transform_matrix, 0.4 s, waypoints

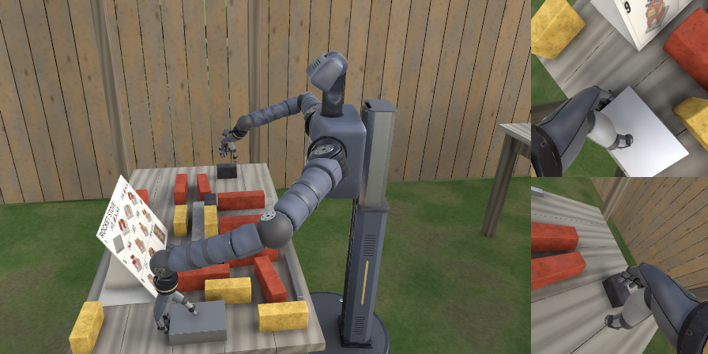R 481 -495 141, 0 0 -100, 75 -66 0, 72, tips 15 3 124, 20 90 125, 4 90 125, -13 91 122, -28 92 108. L 485 484 42, -59 -10 -80, -80 -2 60, 60, tips 15 -10 125, 21 -84 125, 4 -85 125, -13 -85 121, -28 -87 109. Base. Camera 199 1432 951, 5 -90 -43, -100 -5 0
right matrix: 0.661 0.750 -0.003 0.481 0.750 -0.661 0.000 -0.495 -0.002 -0.002 -1.000 0.141; gripper: 0.072; thumb: 0.015 0.003 0.124; index: 0.020 0.090 0.125; middle: 0.004 0.090 0.125; ring: -0.013 0.091 0.122; little: -0.028 0.092 0.108
left matrix: 0.082 -0.801 -0.593 0.485 -0.994 -0.025 -0.104 0.484 0.069 0.598 -0.798 0.042; gripper: 0.060; thumb: 0.015 -0.010 0.125; index: 0.021 -0.084 0.125; middle: 0.004 -0.085 0.125; ring: -0.013 -0.085 0.121; little: -0.028 -0.087 0.109
base: 0.000 0.000 0.000

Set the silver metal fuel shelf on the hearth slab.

right matrix: 0.923 0.385 -0.001 0.499 0.385 -0.923 0.001 -0.551 -0.001 -0.001 -1.000 0.126
left matrix: 0.082 -0.801 -0.594 0.485 -0.994 -0.025 -0.103 0.484 0.068 0.599 -0.798 0.042; thumb: 0.015 -0.009 0.125; ring: -0.013 -0.084 0.121
